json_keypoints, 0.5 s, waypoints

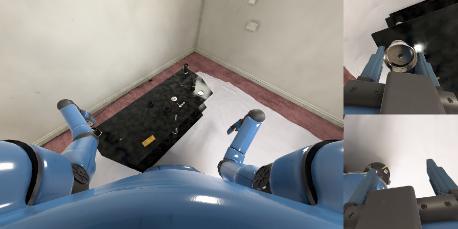R 410 -450 570, 0 0 -100, 0 -100 0, 94. L 490 611 556, 0 0 -100, 27 -96 0, 59. Base. Head 0 58. Camera 99 0 1318, 52 0 -85, 0 -100 0
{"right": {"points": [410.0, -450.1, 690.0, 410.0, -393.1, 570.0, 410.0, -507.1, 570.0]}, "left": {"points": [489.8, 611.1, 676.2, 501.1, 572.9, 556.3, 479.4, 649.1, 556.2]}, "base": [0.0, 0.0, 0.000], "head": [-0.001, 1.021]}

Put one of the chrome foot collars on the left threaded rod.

{"left": {"points": [463.0, 602.9, 672.2, 472.9, 569.7, 552.3, 454.0, 636.0, 552.2]}, "base": [0.2, -0.2, 0.000], "head": [0.001, 1.021]}
